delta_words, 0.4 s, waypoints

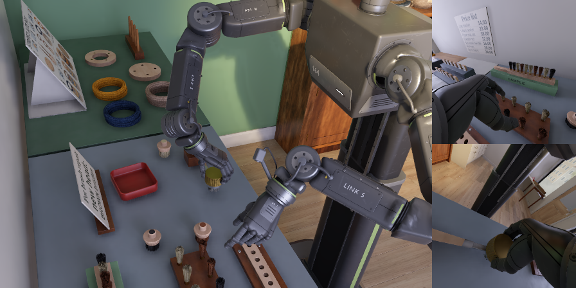R 39 787 894, -1 100 0, 100 1 -1, 44, tips 13 13 105, 18 70 105, 3 69 106, -10 63 102, -23 64 92. L 74 678 594, -52 84 16, 30 0 95, 33, tips 13 -8 105, 13 -71 106, 5 -37 62, -9 -33 55, -18 -33 50. Base. Camera 1707, 3 60 80, 100 -6 0

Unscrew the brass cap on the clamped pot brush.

R right 1 up 1 ccw 59 close 15t505544480i499472493m501482496r500499500l500500500 L right 0 close 1t500500500i500500500m501500500r500500500l500500500 B500500500
